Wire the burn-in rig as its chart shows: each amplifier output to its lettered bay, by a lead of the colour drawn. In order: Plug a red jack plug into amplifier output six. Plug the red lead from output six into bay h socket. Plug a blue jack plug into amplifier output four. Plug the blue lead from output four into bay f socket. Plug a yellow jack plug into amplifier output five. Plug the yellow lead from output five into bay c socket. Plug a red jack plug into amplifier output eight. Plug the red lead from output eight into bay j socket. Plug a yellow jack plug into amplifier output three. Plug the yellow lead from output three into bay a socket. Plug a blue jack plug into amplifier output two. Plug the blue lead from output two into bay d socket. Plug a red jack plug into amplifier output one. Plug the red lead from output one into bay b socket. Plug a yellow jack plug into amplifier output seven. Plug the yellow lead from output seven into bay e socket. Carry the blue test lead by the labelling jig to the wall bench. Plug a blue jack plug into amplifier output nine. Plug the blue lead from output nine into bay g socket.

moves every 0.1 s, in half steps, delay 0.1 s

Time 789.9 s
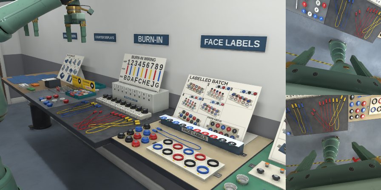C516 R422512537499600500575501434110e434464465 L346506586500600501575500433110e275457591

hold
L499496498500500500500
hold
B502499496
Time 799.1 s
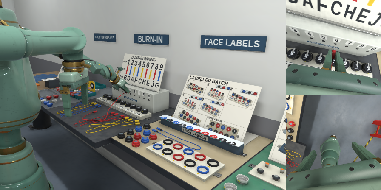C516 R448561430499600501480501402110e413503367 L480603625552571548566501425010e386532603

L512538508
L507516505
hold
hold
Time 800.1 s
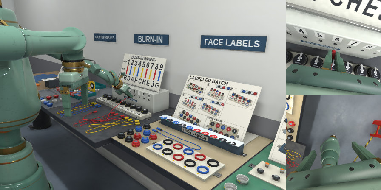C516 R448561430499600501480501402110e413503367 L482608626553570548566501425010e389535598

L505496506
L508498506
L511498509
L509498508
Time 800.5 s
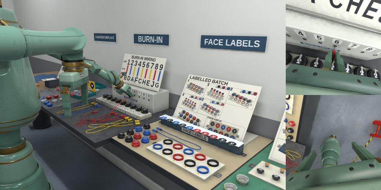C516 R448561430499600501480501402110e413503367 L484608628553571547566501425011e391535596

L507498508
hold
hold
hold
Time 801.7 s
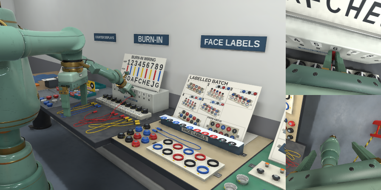C516 R448561430500600501480501402110e413503367 L487608631551572547566502425011e397536587

hold
hold
hold
hold
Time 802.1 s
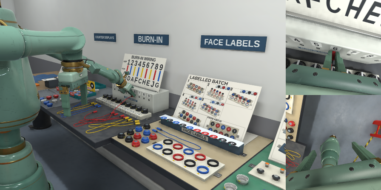C516 R448561430499600501480501402110e413503367 L487608631551572547566503425011e397536587

L503502503
L501502502
L500502500
L500500500
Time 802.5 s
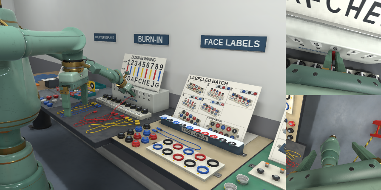C516 R448561430499600501480501402110e413503367 L487608631551572547566503425011e396536589

L499500498
L497500497
L495500497
hold
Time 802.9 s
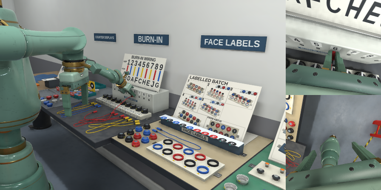C516 R449561431499600501480500402110e413503367 L487608631551572547566502425010e395535591

hold
L496500495498500501510
hold
L496496498
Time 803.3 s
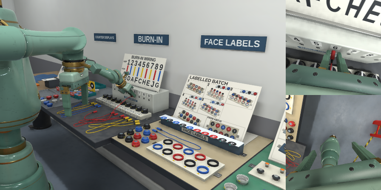C516 R448561430499600501480501402110e413503367 L486608630551572547566502425020e395535591

L488484492
L477470483
L468458475498500501500
L461456470497500503500
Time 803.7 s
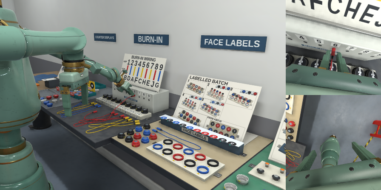C516 R448561431499600501480501402110e413503367 L481601626551573546566502425020e388532601

L450470472495500504500
L435488474494500505500e451484548
L413498470494500508500e440486550
L392500464494500508500e425490551
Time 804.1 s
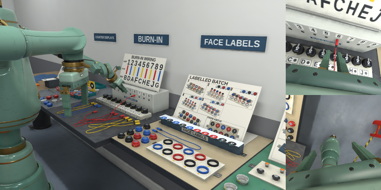C516 R448561430499600501480501402110e413503367 L467598620548576544566502425020e376529613

L384500460494500505500e420492545
L384500460494500505500e422490538
L381502460495500507500e427490532
L385502462495500507500
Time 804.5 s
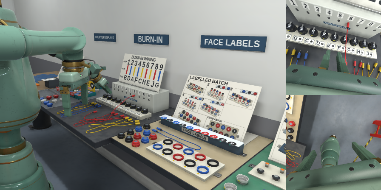C516 R448561430499600501480501402110e413503367 L442598611546579541565501424020e359527622

L402502466495500507500
L422502475
L454502484497498503500
L481502493
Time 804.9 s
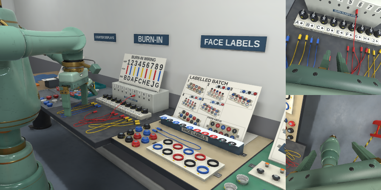C516 R448561430499600501480501402110e413503367 L425598605544581539566501425020e348526624

hold
hold
hold
L499498498
hold
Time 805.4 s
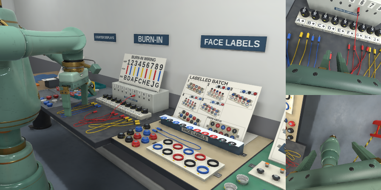C516 R448561430499600501480501402110e413503367 L424598605543582538566501425020e348526625

L500506500502500499500
L500518500506500495500
L499538498509500489500
L497562500514500485500
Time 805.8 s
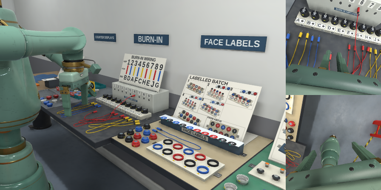C516 R448561430499600501480501402110e413503367 L424603605546578542566501425020e348529623

L499574498515502484500e512548477
L499572498511502488500e514540477
L499558498e511532482
L499536498500500497500e506520489
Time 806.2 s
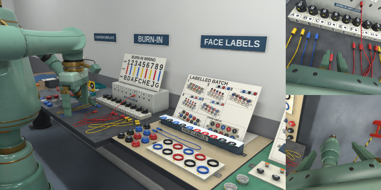C516 R448561430499600501480501402110e413503367 L424618604553571547565502424020e351538619

L497518500
hold
hold
hold
L500500500
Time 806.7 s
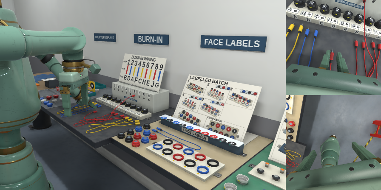C516 R448561430499600501480501402110e413503367 L424620604553571547565501424020e351539618

L500502500
L500514500500498500500
L498528501500496500500
L498530501500496500500
L500524500
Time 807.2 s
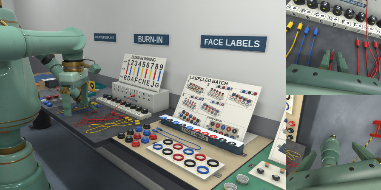C516 R448561430499600501480501402110e413503367 L424624605552570548567501426020e352542616

L500516500
L498510501500500500479
hold
hold
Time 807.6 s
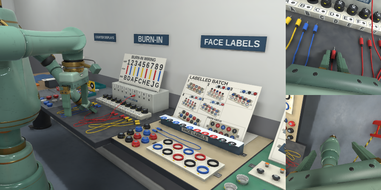C516 R448561430499600501480501402110e413503367 L424627605552570549567501426010e353544615

hold
L500500500
L500484500
L500460500501502502500e496478514
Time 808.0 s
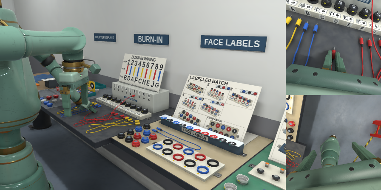C516 R448561430499600501480501402110e413503367 L424625605552571548567501426010e352543616

L501426502505506503500e493460525
L502402499509512508500e486450530
L507392499523530520500e492444528
L517392498537550534500e507442523
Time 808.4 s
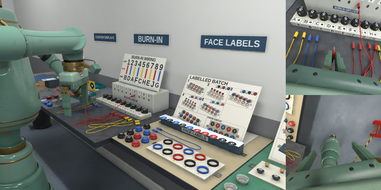C516 R448561430499600501480501402110e413503367 L425606605553570548557513419010e350532622

L540414492548564543500e536452511
L566442485556574549500
L585470479559578552500
L592490478559578552500
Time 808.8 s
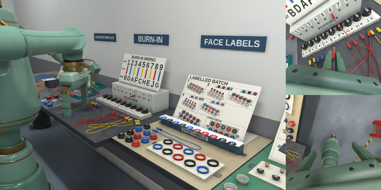C516 R448561430499600501480500402110e413503367 L441593601552570548487562423010e362524621

L595496478559578552500e598472463
L594498477557578551500e597466456
L594498477557578551500
L595498476559578552500
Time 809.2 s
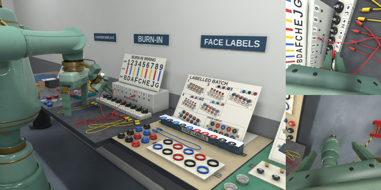C516 R448561430499600501480500402110e413503367 L459593597553570548434569471010e383518612

L595498476559578552500
L593498475556580552500
L582502479554578551500
L571510481553574546500e544508435
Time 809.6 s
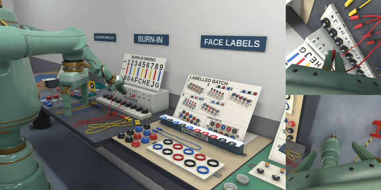C516 R448561430499600501480500402110e413503367 L480593592552571548416533543010e400513596

L545536488544560539500e528530447
L520562493533546529500e512552458
L506580498519528516500e500570466
L499584498507510505500
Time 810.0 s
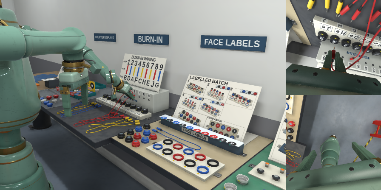C516 R448561430499600501480501402110e413503367 L487605591553570548433499574010e403524585

L494568500
L494542500500502500500
L496520501
L497508500
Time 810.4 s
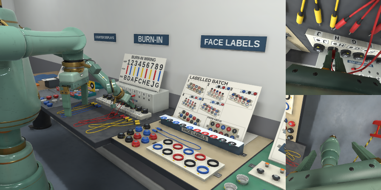C516 R448561430499600501480501402110e413503367 L487615591553570547435498576010e403531580

hold
hold
hold
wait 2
L496498501
